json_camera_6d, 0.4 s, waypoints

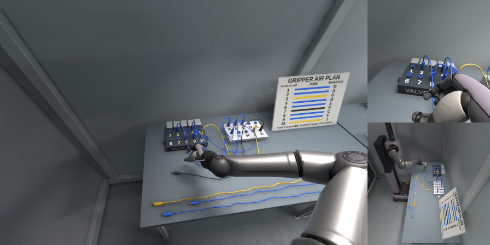R 15 144 647, -64 45 62, 18 -70 69, 14, tips 13 21 104, 13 58 105, 5 36 62, -8 34 55. Base. Camera 679, 0 -70 -72
{"arm": {"position": [0.015, 0.144, 0.647], "rotation": [-0.744, -0.559, -0.365, 0.183, -0.697, 0.693], "gripper": 0.014, "thumb": [0.013, 0.021, 0.104], "index": [0.013, 0.058, 0.105], "middle": [0.005, 0.036, 0.062], "ring": [-0.008, 0.034, 0.055]}, "base": [0.000, 0.000, 0.000]}

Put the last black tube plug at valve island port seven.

{"arm": {"position": [0.012, 0.207, 0.667], "rotation": [-0.704, -0.545, -0.455, 0.105, -0.713, 0.693], "gripper": 0.014, "thumb": [0.013, 0.021, 0.104], "index": [0.012, 0.058, 0.105], "middle": [0.005, 0.037, 0.063], "ring": [-0.008, 0.034, 0.053]}, "base": [0.000, 0.000, 0.000]}
